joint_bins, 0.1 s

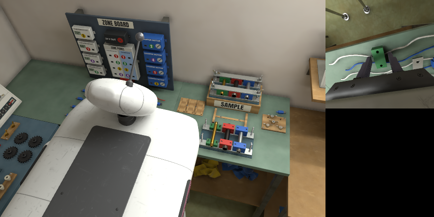R joints -114 96 96 131 90 82 -16, 476 271 873, 0 0 -100, 2 100 0, 46. Torso joints 638. Base. Camera -246 -286 2034, 60 24 -76, 29 -95 -8

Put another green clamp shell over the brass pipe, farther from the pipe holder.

128 128 128 128 128 128 128 14 128 128 128 128
